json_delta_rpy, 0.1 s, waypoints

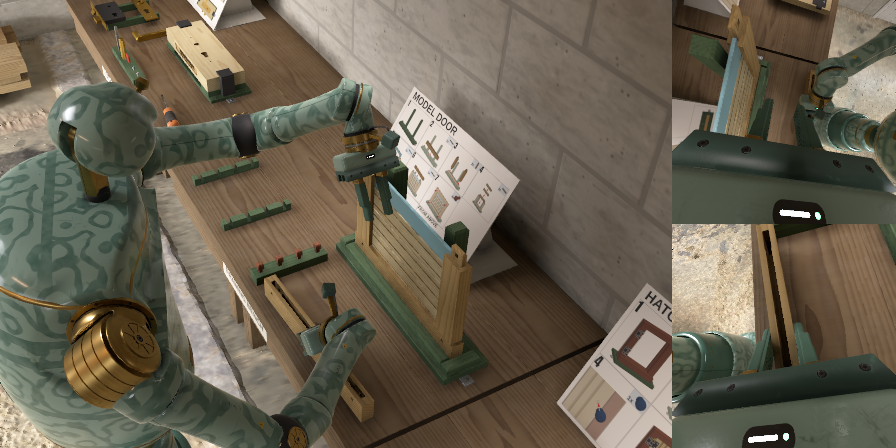R 395 104 39, -22 67 -71, 95 31 0, 28. L 529 120 332, 13 -51 -85, -97 -26 1, 30. Base. Camera 187 -1024 1323, 17 74 -65, 98 -22 0

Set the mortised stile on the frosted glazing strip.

{"right": {"position": {"x": 0.4, "y": 0.1, "z": 7.0}, "rotation": {"roll": 0.6, "pitch": 0.3, "yaw": -0.5}, "grip": 0.00}, "left": {"position": {"x": -8.6, "y": -11.0, "z": -6.9}, "rotation": {"roll": -3.7, "pitch": 4.3, "yaw": 5.1}, "grip": 0.48}}
